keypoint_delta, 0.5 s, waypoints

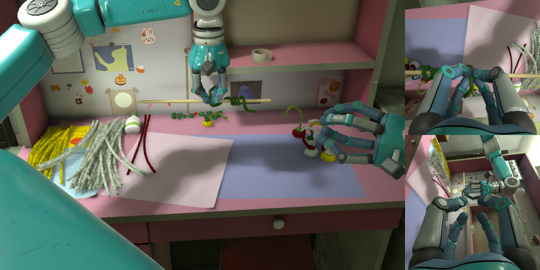R 195 324 546, -87 0 49, 38 -63 67, 26, tips 0 -20 124, 20 0 123, 0 20 123, -20 0 123. L 6 367 746, 0 100 2, -73 2 -68, 1, tips 0 5 120, 9 0 120, 0 -9 120, -11 0 121. Camera 582, -1 52 85, 100 2 0

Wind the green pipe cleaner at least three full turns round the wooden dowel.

R500500500498502497501496503t500501499i500500500m500500499r500500500 L511547556507501506491500507t500480485i474500478m500528477r528500477
